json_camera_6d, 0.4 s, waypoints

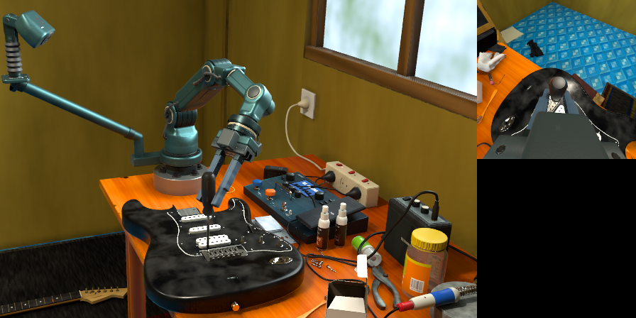R -56 76 1185, -42 87 -27, -81 -22 54, 26. Camera 1359, 3 -94 -34
{"arm": {"position": [-0.056, 0.076, 1.185], "rotation": [-0.415, -0.441, -0.796, -0.809, -0.220, 0.545], "gripper": 0.026}}

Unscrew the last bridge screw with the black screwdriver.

{"arm": {"position": [-0.056, 0.082, 1.189], "rotation": [-0.415, -0.441, -0.796, -0.810, -0.220, 0.544], "gripper": 0.000}}
